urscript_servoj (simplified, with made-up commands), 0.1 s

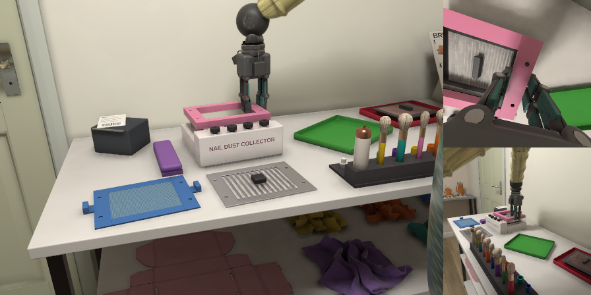R joints 127 17 37 93 -48 -56 58, 799 -78 101, 0 0 -100, -22 -97 0, 31. Torso joints 531. Base. Camera -53 512 387, 81 -46 -37, -50 -86 -4
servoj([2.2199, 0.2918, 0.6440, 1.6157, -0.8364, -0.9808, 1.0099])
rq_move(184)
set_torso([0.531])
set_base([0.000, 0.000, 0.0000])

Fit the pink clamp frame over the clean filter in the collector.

servoj([2.2152, 0.2917, 0.6420, 1.6166, -0.8376, -0.9705, 1.0097])
rq_move(203)
